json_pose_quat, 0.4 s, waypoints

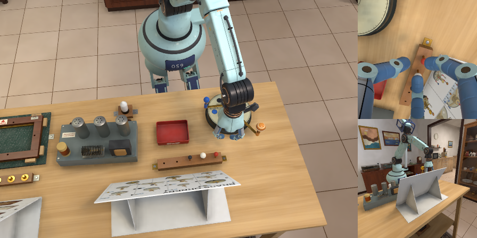R 548 36 155, -1 2 -100, 94 -34 -1, 23, tips 0 -20 146, 17 10 146, -17 10 146. Base. Camera 1021 -271 1128, -51 14 -85, 26 96 0
{"arm": {"position": [0.548, 0.036, 0.155], "rotation": [0.008, -0.820, -0.573, -0.003], "gripper": 0.023, "thumb": [0.000, -0.020, 0.146], "index": [0.017, 0.010, 0.146], "middle": [-0.017, 0.010, 0.146]}, "base": [0.000, 0.000, 0.000]}

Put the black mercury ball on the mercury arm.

{"arm": {"position": [0.558, -0.093, 0.099], "rotation": [-0.002, -0.819, -0.573, 0.000], "gripper": 0.027, "thumb": [0.000, -0.022, 0.147], "index": [0.018, 0.011, 0.146], "middle": [-0.018, 0.011, 0.146]}}
